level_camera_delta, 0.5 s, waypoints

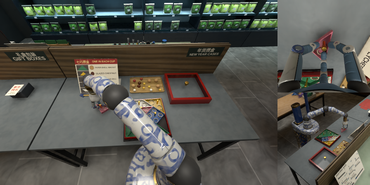R -287 705 488, 0 100 0, 46 0 89, 27, tips 0 -22 147, 19 11 146, -19 11 146. Base. Camera 750, 0 76 65, 100 0 0

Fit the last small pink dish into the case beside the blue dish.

R500500500500500500483t500510500i491495500m509494500 B500500500
